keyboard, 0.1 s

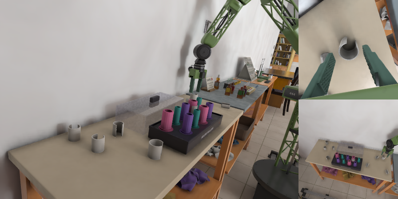R 314 273 1177, 0 100 0, 78 0 63, 59. Base. Camera 332, 3 29 96, 99 -11 0

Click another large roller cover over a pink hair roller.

> f3
